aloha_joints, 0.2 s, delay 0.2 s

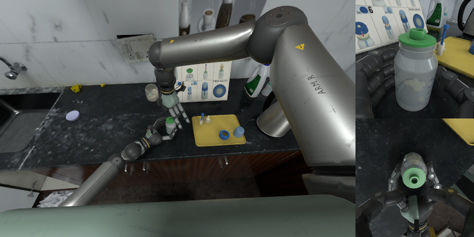R joints 106 1 -115 80 -70 21 -52, 536 19 154, -4 -3 -100, -75 -66 6, 30, tips 0 -25 130, 23 101 131, 0 23 131, -23 96 135. L joints -3 29 -31 101 -14 8 110, 529 24 58, 65 -75 -9, -76 -65 0, 54, tips 0 37 145, 23 -34 147, 0 -35 147, -23 -35 147. Torso joints 776. Base. Head -2 54. Camera 128 -1 674, 59 -2 -81, -4 -100 0
[-0.044, 0.511, -0.546, 1.756, -0.250, 0.147, 1.925, 0.43, 0.000, 0.037, 0.145, 0.023, -0.034, 0.147, 0.000, -0.035, 0.147, -0.023, -0.035, 0.147, 1.843, 0.010, -2.013, 1.403, -1.222, 0.375, -0.910, 0.24, 0.000, -0.025, 0.130, 0.023, 0.101, 0.131, 0.000, 0.023, 0.131, -0.023, 0.096, 0.135, 0.776, 0.000, 0.000, 0.000, -0.039, 0.938]

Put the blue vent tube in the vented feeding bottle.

[-0.044, 0.511, -0.546, 1.755, -0.250, 0.147, 1.925, 0.31, 0.000, 0.031, 0.144, 0.023, -0.031, 0.146, 0.000, -0.032, 0.146, -0.023, -0.032, 0.146, 1.843, 0.010, -2.013, 1.402, -1.222, 0.375, -0.910, 1.00, 0.000, -0.074, 0.146, 0.023, 0.079, 0.145, 0.000, 0.070, 0.148, -0.023, 0.076, 0.146, 0.776, 0.000, 0.000, 0.000, -0.040, 0.938]
